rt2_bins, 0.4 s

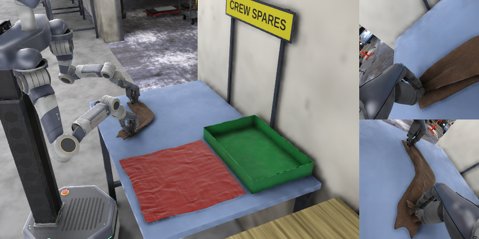R 390 -24 818, 0 0 -100, 52 85 0, 0, tips 15 44 122, 17 57 126, 4 52 124, -12 48 122, -27 50 109. L 397 286 819, 1 0 -100, -90 -43 -1, 0, tips 17 -44 122, 16 -57 126, 4 -52 124, -12 -47 122, -28 -49 109. Base. Camera 605 -1458 1724, 2 86 -51, 100 -4 -2

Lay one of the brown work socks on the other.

0 127 127 127 128 128 128 255 128 123 131 128 130 130 127 130 129 128 130 128 127 130 128 127 128 128 128 128 128 255 128 132 130 127 127 129 128 126 129 128 126 128 128 126 128 128 128 128
